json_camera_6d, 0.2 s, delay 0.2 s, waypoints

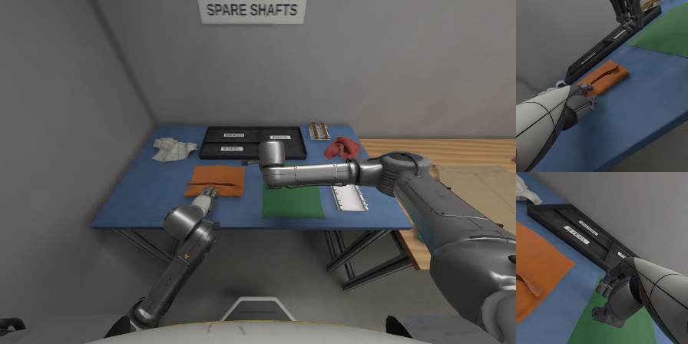R 27 2 743, 0 67 74, 1 -74 67, 26, tips 15 30 134, 25 72 135, 6 72 135, -11 72 132. L -188 173 694, 0 60 80, -1 80 -60, 39, tips 30 -105 101, 29 -155 105, 5 -166 110, -19 -157 105. Base. Head 0 48. Camera 629, 0 -67 -75
{"right": {"position": [0.027, 0.002, 0.743], "rotation": [-1.000, -0.007, 0.006, 0.009, -0.743, 0.669], "gripper": 0.026, "thumb": [0.015, 0.030, 0.134], "index": [0.025, 0.072, 0.135], "middle": [0.006, 0.072, 0.135], "ring": [-0.011, 0.072, 0.132]}, "left": {"position": [-0.188, 0.173, 0.694], "rotation": [1.000, 0.006, -0.002, -0.006, 0.796, -0.605], "gripper": 0.039, "thumb": [0.030, -0.105, 0.101], "index": [0.029, -0.155, 0.105], "middle": [0.005, -0.166, 0.110], "ring": [-0.019, -0.157, 0.105]}, "base": [0.000, 0.000, 0.000], "head": [0.001, 0.838]}

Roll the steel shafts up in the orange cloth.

{"right": {"position": [0.027, 0.002, 0.743], "rotation": [-1.000, -0.007, 0.006, 0.009, -0.743, 0.669], "gripper": 0.026, "thumb": [0.015, 0.030, 0.134], "index": [0.025, 0.073, 0.136], "middle": [0.007, 0.072, 0.135], "ring": [-0.011, 0.072, 0.132]}, "left": {"position": [-0.188, 0.164, 0.703], "rotation": [1.000, 0.010, -0.006, -0.012, 0.798, -0.603], "gripper": 0.038, "thumb": [0.030, -0.105, 0.101], "index": [0.029, -0.155, 0.105], "middle": [0.005, -0.165, 0.112], "ring": [-0.019, -0.156, 0.105]}, "base": [-0.001, 0.000, 0.001], "head": [-0.002, 0.837]}
